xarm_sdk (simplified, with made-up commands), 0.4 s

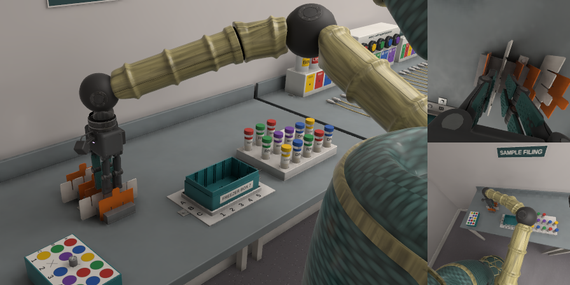R 742 222 80, 0 -1 -100, 97 23 0, 20. Base. Camera -213 491 669, 77 -46 -44, -50 -87 3
arm.set_servo_cartesian([741.8, 221.5, 80.1, -179.9, 0.3, 103.1])
arm.set_gripper_position(152)
base.move(0.0, 0.0, 0.0)

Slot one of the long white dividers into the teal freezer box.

arm.set_servo_cartesian([741.9, 221.4, 80.0, -179.9, 0.3, 103.0])
arm.set_gripper_position(0)
base.move(0.1, 0.0, 0.0)
